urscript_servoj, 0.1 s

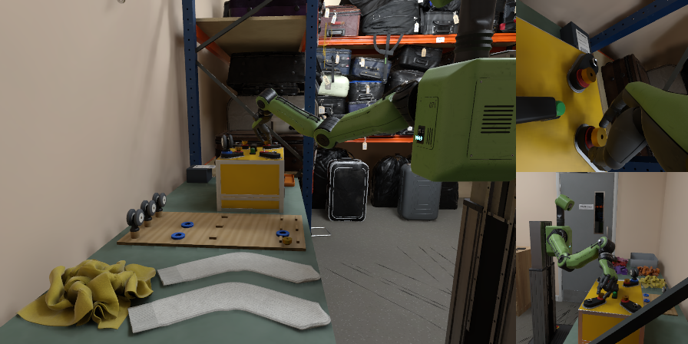R joints 50 55 61 -91 6, 462 -711 236, -37 -29 -88, 60 -80 0, 19, tips 15 23 124, 15 70 125, 7 44 74, -10 40 66. Torso joints 674. Base. Camera 491 698 391, 1 -98 -20, -100 0 0
servoj([0.8771, 0.9567, 1.0710, -1.5934, 0.1006])
rq_move(205)
set_thumb([0.015, 0.023, 0.124])
set_index([0.015, 0.070, 0.125])
set_middle([0.007, 0.044, 0.074])
set_ring([-0.010, 0.040, 0.066])
set_torso([0.674])
set_base([0.000, 0.000, 0.0000])

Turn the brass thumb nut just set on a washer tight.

servoj([0.8801, 0.9560, 1.0687, -1.5941, 0.1018])
rq_move(209)
set_thumb([0.015, 0.025, 0.124])
set_index([0.015, 0.068, 0.125])
set_base([0.000, 0.000, -0.0006])
